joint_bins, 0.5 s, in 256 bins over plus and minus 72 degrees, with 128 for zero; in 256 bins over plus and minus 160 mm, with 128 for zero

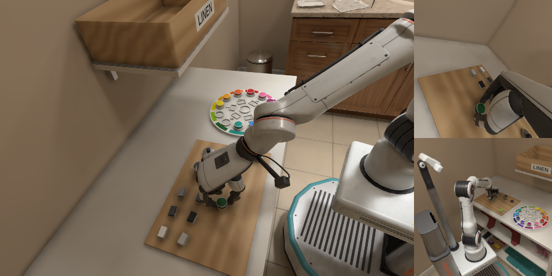R joints -43 4 115 -13 27 3, 472 406 834, 0 1 -100, 78 62 1, 15, tips 21 41 176, 22 91 178, 9 62 104, -14 57 93, -30 56 83. Torso joints 324. Camera 282 663 1438, 43 -54 -72, -85 -52 -11

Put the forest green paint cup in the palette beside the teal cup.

128 127 126 128 131 126 0 128 132 127 128 126 127 128 128 123 128 128 123 128 129 124 128
